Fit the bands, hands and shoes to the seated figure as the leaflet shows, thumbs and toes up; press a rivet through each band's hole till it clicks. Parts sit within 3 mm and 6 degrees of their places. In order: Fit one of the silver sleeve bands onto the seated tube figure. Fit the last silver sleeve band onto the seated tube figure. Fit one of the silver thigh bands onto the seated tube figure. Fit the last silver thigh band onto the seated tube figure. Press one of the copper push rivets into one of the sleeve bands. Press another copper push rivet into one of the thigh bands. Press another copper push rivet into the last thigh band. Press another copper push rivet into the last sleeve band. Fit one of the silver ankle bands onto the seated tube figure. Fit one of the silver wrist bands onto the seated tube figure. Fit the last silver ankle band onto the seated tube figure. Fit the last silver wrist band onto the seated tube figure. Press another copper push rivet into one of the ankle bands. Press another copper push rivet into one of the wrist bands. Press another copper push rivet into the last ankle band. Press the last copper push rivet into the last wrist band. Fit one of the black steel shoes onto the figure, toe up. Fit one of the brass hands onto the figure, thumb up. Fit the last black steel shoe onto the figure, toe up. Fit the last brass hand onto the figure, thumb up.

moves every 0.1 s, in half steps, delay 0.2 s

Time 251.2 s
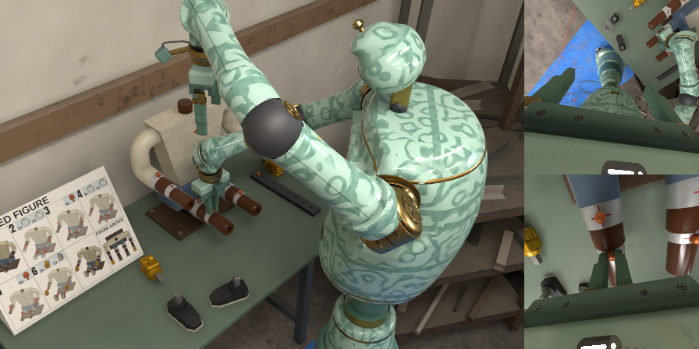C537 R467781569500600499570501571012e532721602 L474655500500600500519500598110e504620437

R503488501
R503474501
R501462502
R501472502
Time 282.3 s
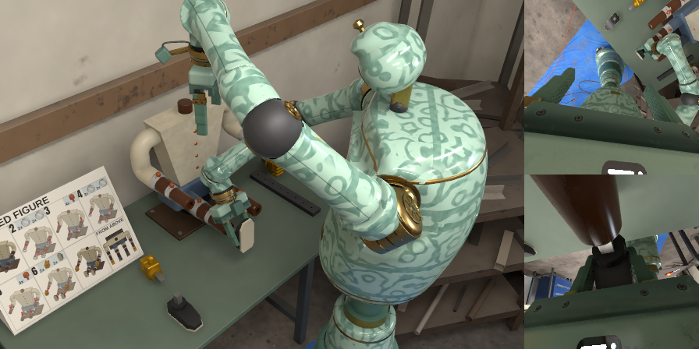C537 R491787545537584461570502571049e529717603 L474655500500600500519500598110e504620437

R492500508
R492500508
R492500508
R492500508
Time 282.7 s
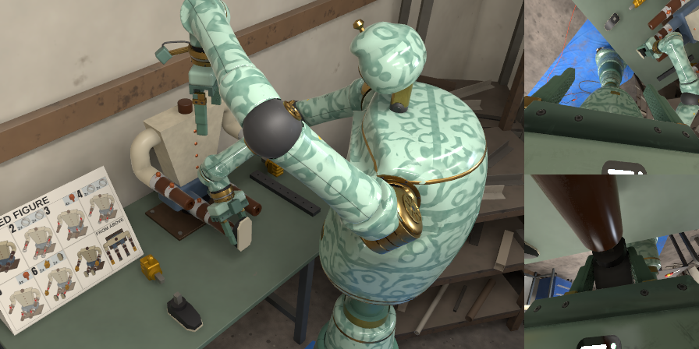C537 R489788547537585461570502571049e529717602 L474655500500600500519500598110e504620437

R492500508
R492500508
R492500508
R490500508
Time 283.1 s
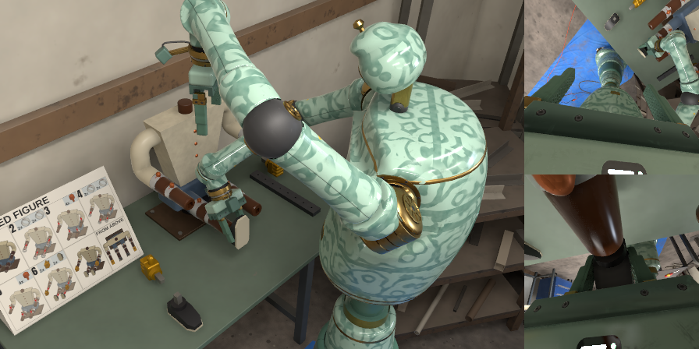C537 R488788548537585461570502571049e528717602 L474655500500600500519500598110e504620437

R491502510
R493500509
R492500508
hold
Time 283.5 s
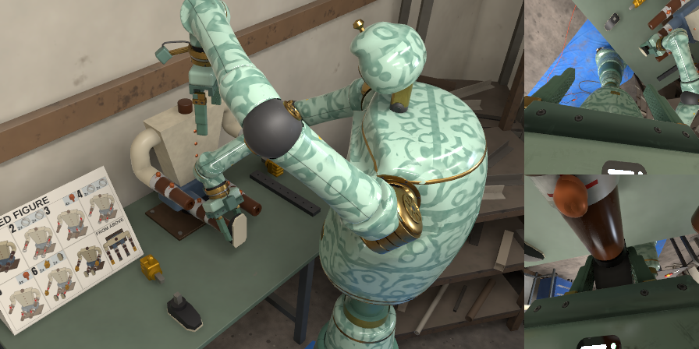C537 R486788550537585461570502571049e527717601 L474655500500600500519500598110e504620437

R500502500500500500500
hold
hold
hold
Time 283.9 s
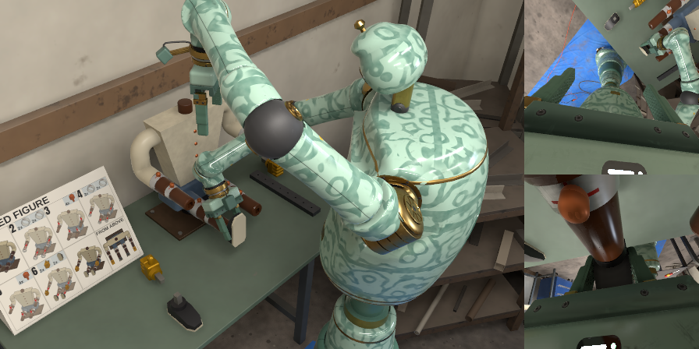C537 R485788550537584461571502571049e527717601 L475655500500600500519500598110e504620437

hold
R500502500500500500523
hold
hold
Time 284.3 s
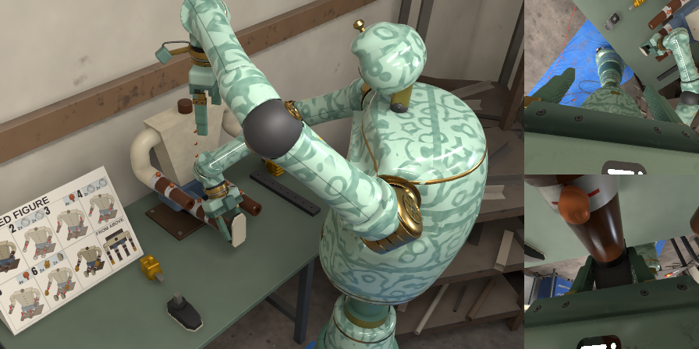C537 R485788550537584461571502571049e527717601 L474655500500600500519500598110e504620437

hold
R502500499
R496488506
R488472514
R482458518
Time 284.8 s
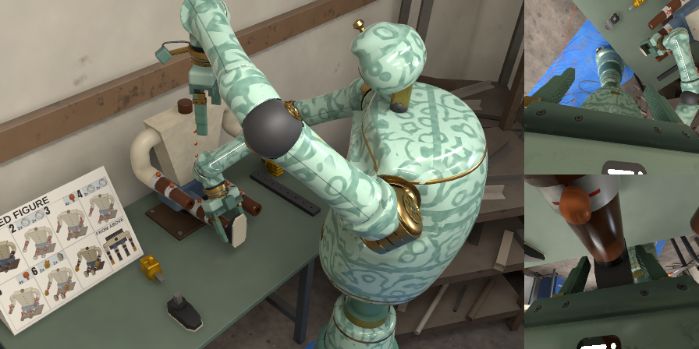C537 R485788550537584461571502571072e527716601 L474655500500600500519500598110e504620437

R479452522
R484462518
R492484508
hold
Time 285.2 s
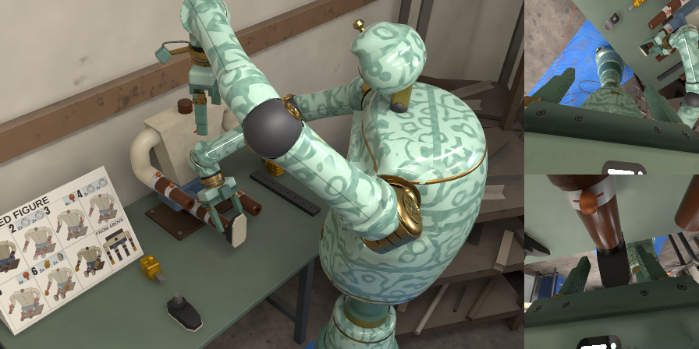C537 R482779554537585461571502571072e526712603 L474655500500600500519500598110e504620437

hold
R505480507493500503500
R512456512486498508500
R522430521480496515500
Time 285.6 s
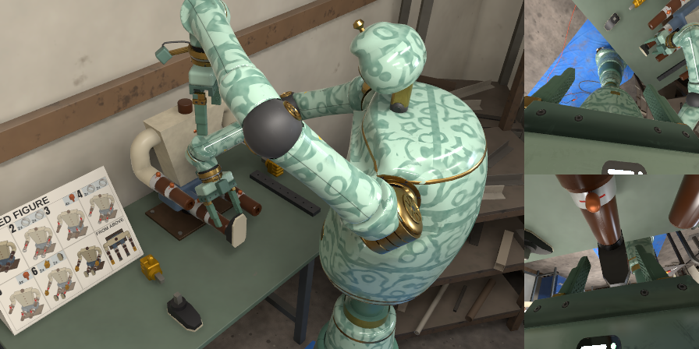C537 R481777555537584461570502571072e525711604 L474655500500600500519500598110e504620437

R534410529476494521500
R547402539478492524500
R557404548481492527497
R562414561488494529500
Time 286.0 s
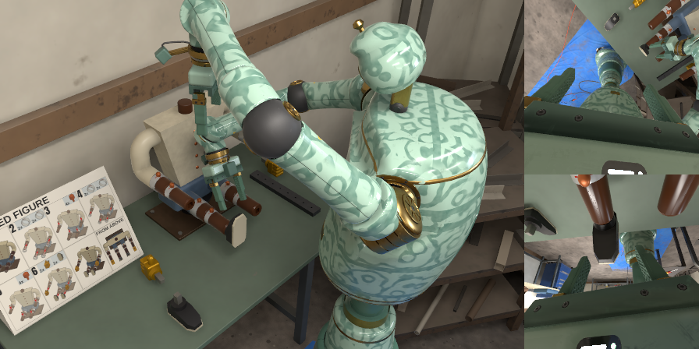C537 R485762560529582451568519571072e535707617 L474655500500600500519500598110e504620437

R564426575496498528497
R564440591506504526500
R562454602516508524500
R558472613524510520500
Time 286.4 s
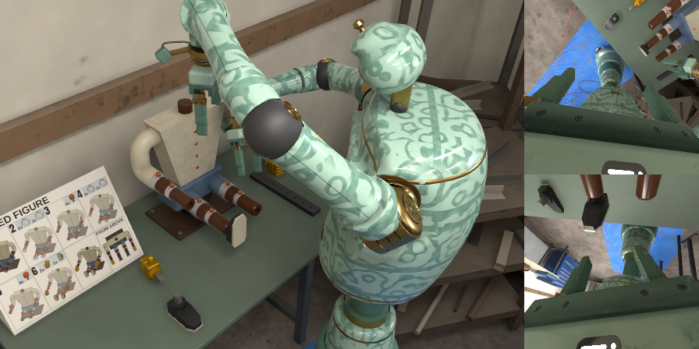C537 R497744573512583445559538571068e557697634 L474655500500600500519500598110e504620437

R554486620530510516497
R548502625535512511500
R542518628538514508500
R538538627538512504500
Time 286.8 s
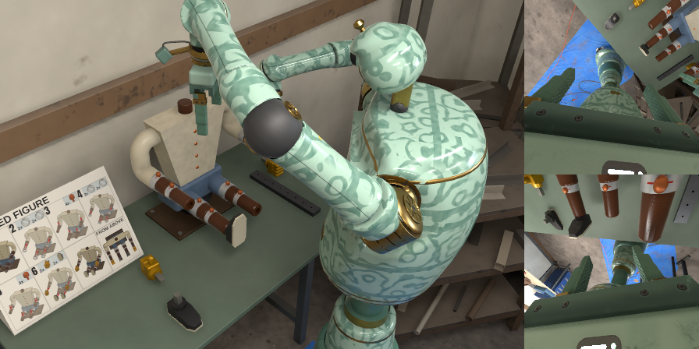C537 R510737596495591460558536573065e582681641 L475655500500600500519500598110e504620437

R532554623537512500500
R524570616533512497500
R517582610530510498500
R509592600524510501500
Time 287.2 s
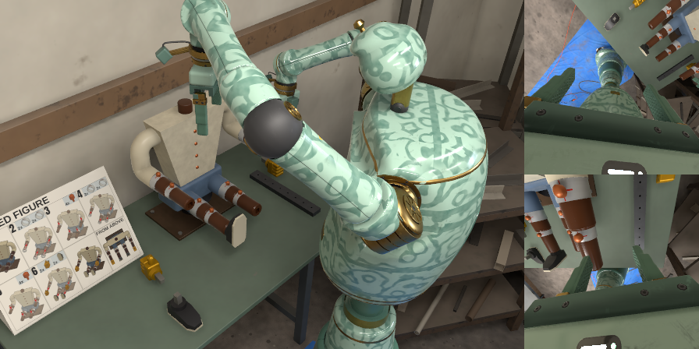C537 R517743623488598486564518575065e594671640 L475655500500600500519500598110e504620437

R503600590522510502500
R501606580519510505500
R499610572518508508500
R500610563515506509500
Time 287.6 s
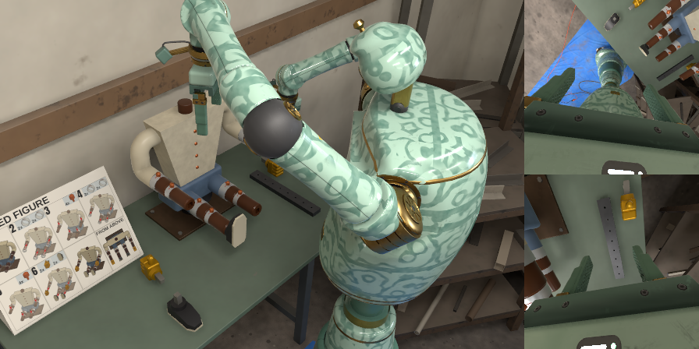C537 R520762645489599505570504571065e591676640 L475655500500600500519500598110e504620437

R499604550513504510500
R499582533508502510500
R496560517e481528495
R497532508
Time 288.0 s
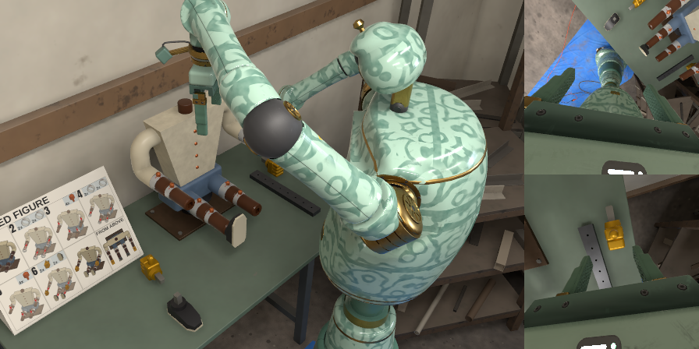C537 R519785659484597516573501568065e585687640 L474655500500600500519500598110e504620437

hold
hold
hold
hold
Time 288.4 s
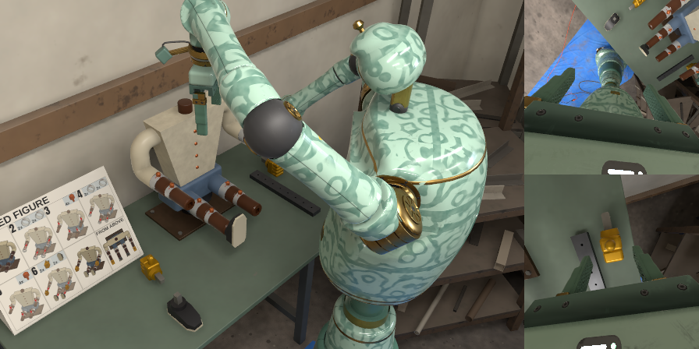C537 R519792662482597517573502568065e582691639 L474655500500600500519500598110e504620437

R499504498
R497514499
R494532502503500501500
R493548505503502501500
R492552508
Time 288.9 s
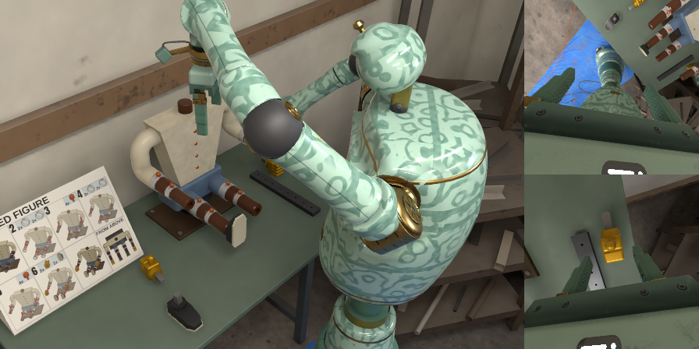C537 R519793661482597518573502568065e581692639 L474655500500600500519500598110e504620437

R490550508
R492546508
R494542507
R495540509
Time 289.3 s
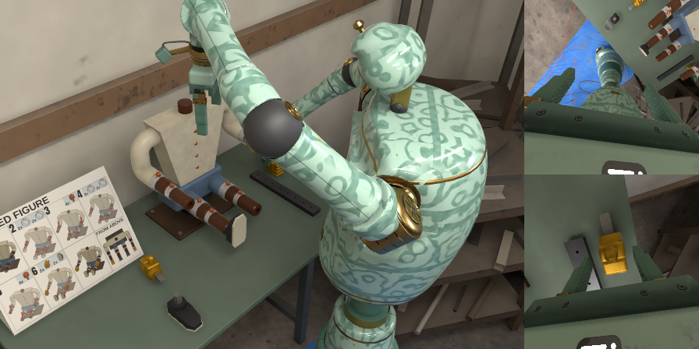C537 R517804663482597518574501567065e576700637 L474655500500600500519500598110e504620437

R496530506
R497514503
hold
hold
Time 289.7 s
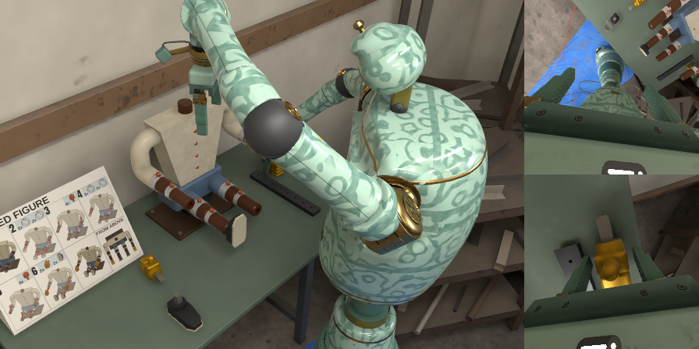C537 R516812664482597518574501567065e572707634 L474655500500600500519500598110e504620437

R500502500500500500466
hold
hold
hold
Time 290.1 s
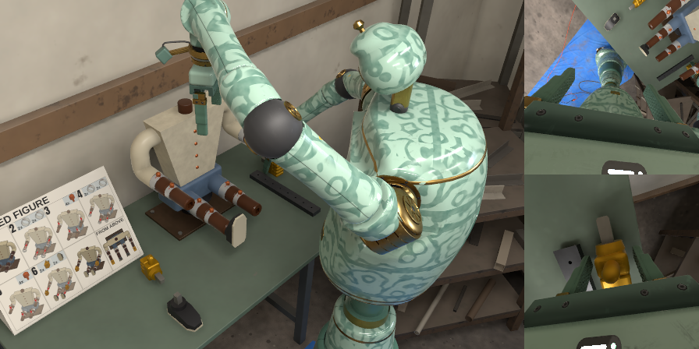C537 R516812664482596519574501567053e572707633 L475655500500600500519500598110e504620437

hold
hold
R501478497
R500452496
R496424486497500497500
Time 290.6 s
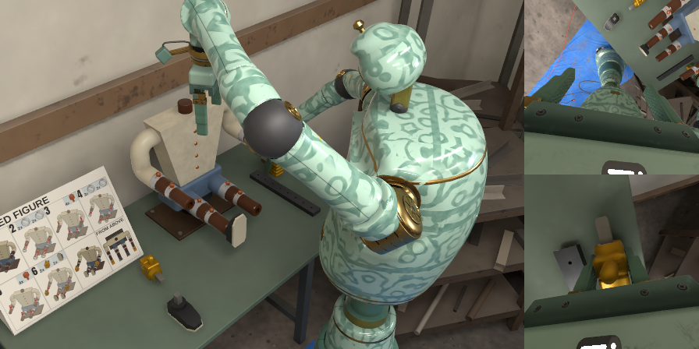C537 R516812664482597519574501567042e572707633 L474655500500600500519500598110e504620437

R493402473491500495500
R492388460489498494500
R492384454489498494500
R491384447490498496500
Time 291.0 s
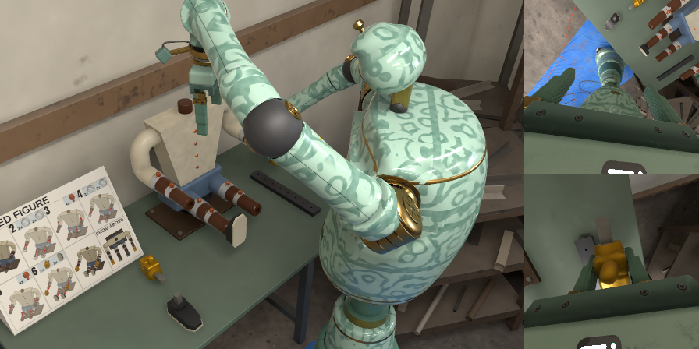C537 R514794660483597516574502567042e577696638 L474655500500600500519500598110e504620437

R490384444488496496500
R487384443488496498500
R485386439489496500500
R484388435488496503500
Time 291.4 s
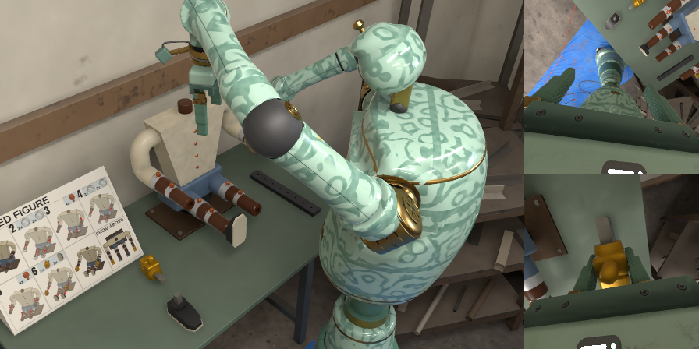C537 R512769649486599508572505569042e585683641 L474655500500600500519500598110e504620437

R480392430488494503500
R477396423489494505500
R473406414487494505500
R470422402489492505500
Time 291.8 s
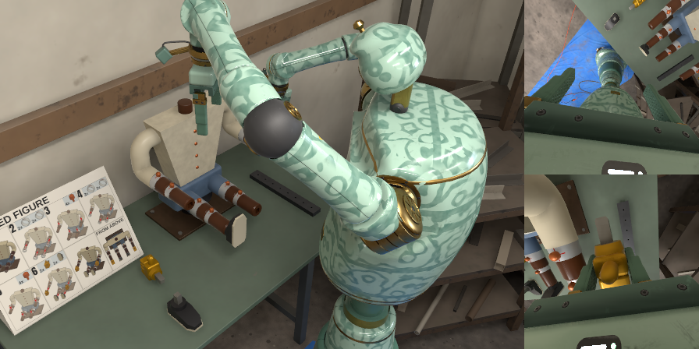C537 R509745635483599500569512571042e589676641 L475655500500600500519500598110e504620437

R467442388490490502500
R465468380489490500500e433526500
R463490375490490498500
R461504375494492496500
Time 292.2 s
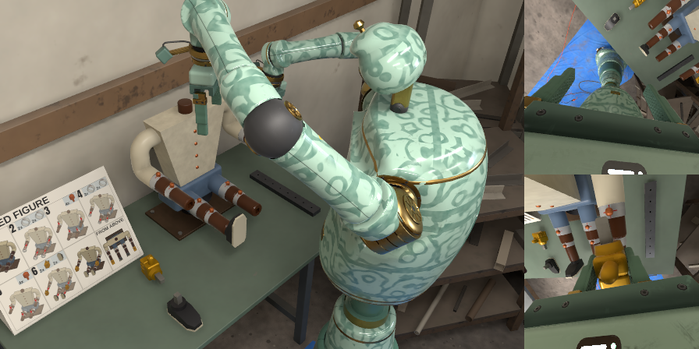C537 R502730614481598491565519574042e584678641 L475655500500600500519500598110e504620437

R463512375496494495500
R464516376498494494500
R466518378500496494500
R466520378502498495500
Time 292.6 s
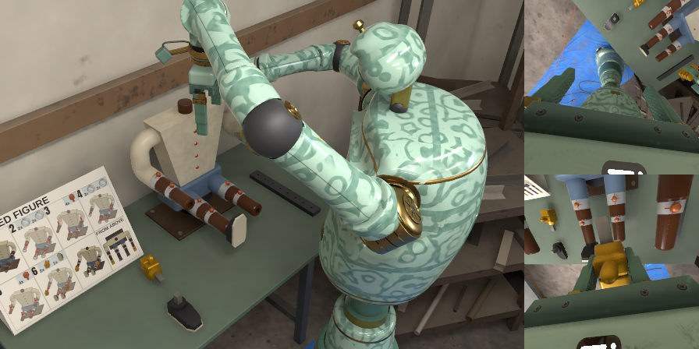C537 R494731587485598487561520577042e564686638 L474655500500600499519500598110e504620437

R465524380507500495500
R464528383511502495500
R461532386514504496500
R457540390518506501500
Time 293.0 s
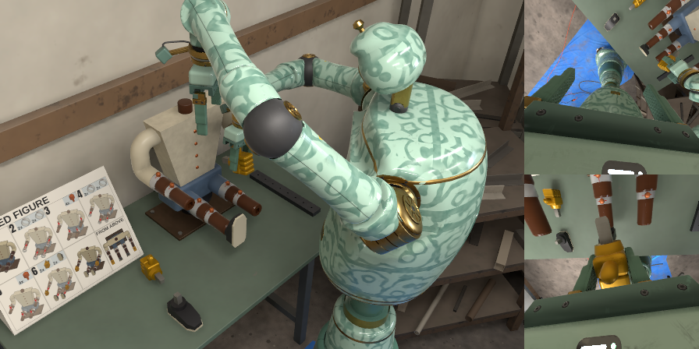C537 R487735561491599490561513578042e539692626 L474655500500600499519500598110e504620437

R451546399520508507500
R446552412522510512500
R444552428521512515500
R453544450515510515500
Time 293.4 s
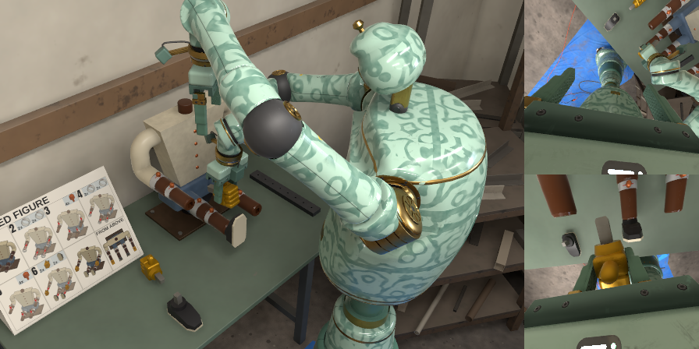C537 R477744538490599505565503576042e517694604 L474655500500600500519500598110e504620437

R464534472510506513500
R482520488
hold
hold
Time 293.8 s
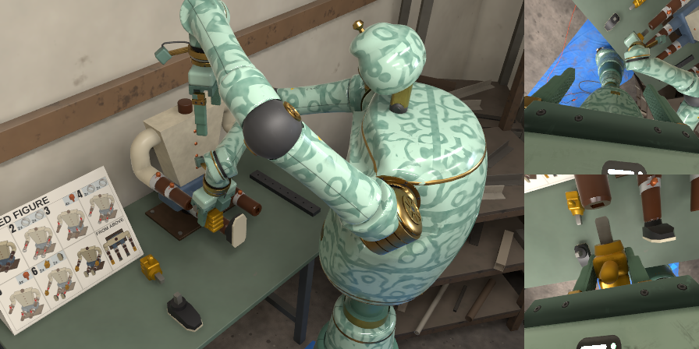C537 R468753528482597517570500572042e510697586 L474655500500600500519500598110e504620437

hold
R499502503
R496502506500502500500
R494502507
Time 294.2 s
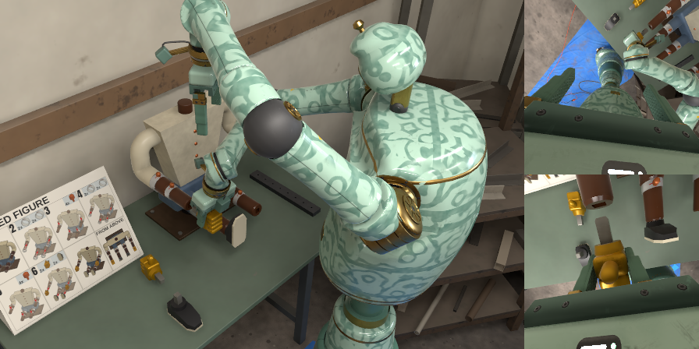C537 R468753528482597516570501572042e510698585 L474655500500600500519500598110e504620437

R493502509
R493502509503500501500
R493502509
R494502507
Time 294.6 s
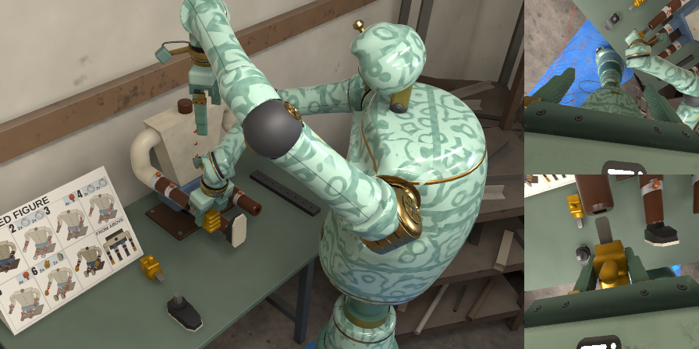C537 R466753530482597517570501571042e510698585 L474655500500600500519500598110e504620437

R494500507
R492500508
R493500509
R493502509
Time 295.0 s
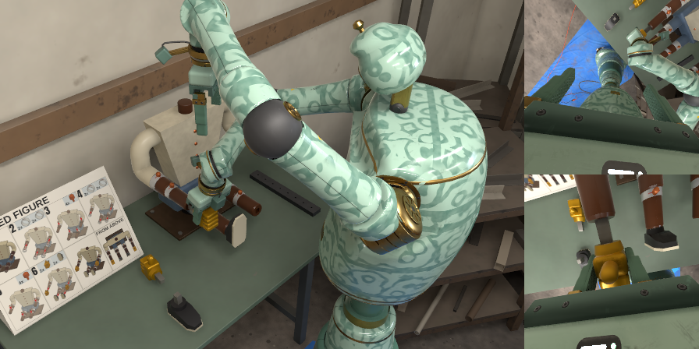C537 R465753531481597517570501571042e510698586 L474655500500600500519500598110e504620437

R492502508
R492500508
R493500509
R493500509
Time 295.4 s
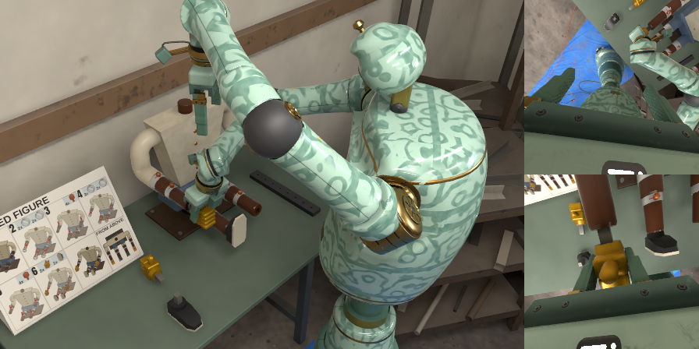C537 R463754533481597518570501571042e510698586 L474655500500600500519500598110e504620437

R493502509
R493502509
R494500507
R495500509
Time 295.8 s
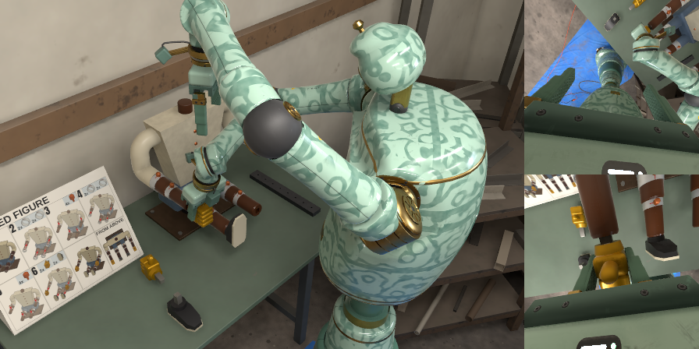C537 R461754535481597517570501571042e511698587 L474655500500600500519500598110e504620437

R493500509
R493502509
R494502507
hold
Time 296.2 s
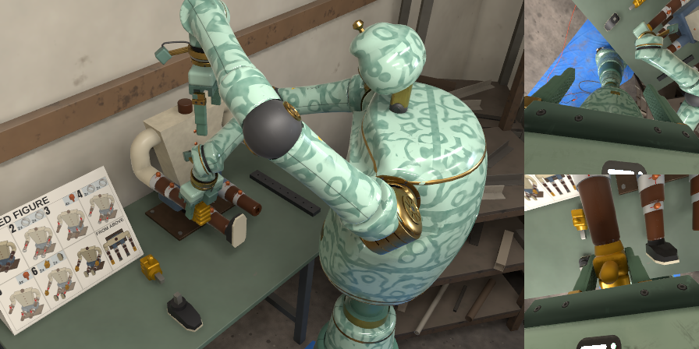C537 R460753536482597517570501571042e511698588 L474655500500600500519500598110e504620437

hold
R499502503500500500500
hold
hold
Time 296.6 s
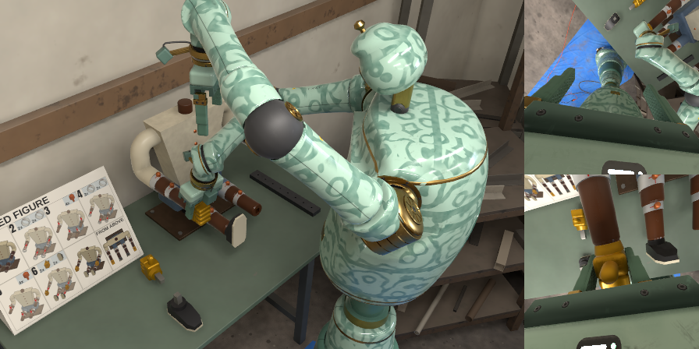C537 R460753536482597517570501571042e511698587 L475655500500600500519500598110e504620437

hold
hold
R499502503500500500522
R497504503
hold
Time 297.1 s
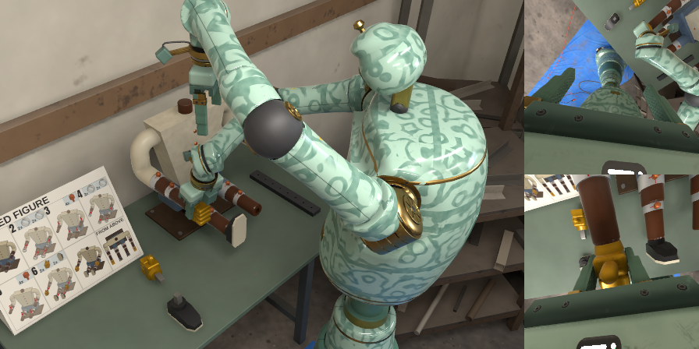C537 R460753536482597517570501571042e511698587 L475655500500600500519500598110e504620437

hold
hold
R505490496
R506476493
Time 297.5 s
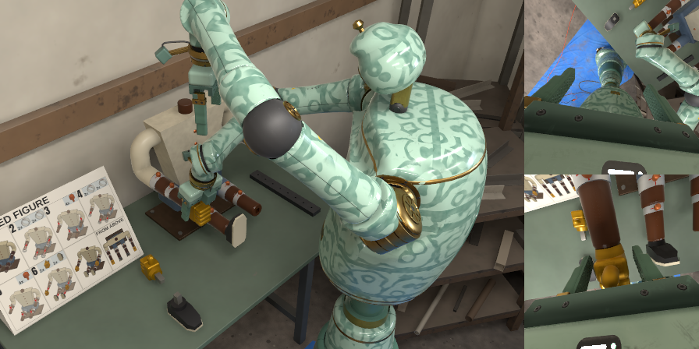C537 R459754537482597517570501571064e511698587 L474655500500600500519500598110e504620437

R510458492
R514440488
R514434488
R512440488
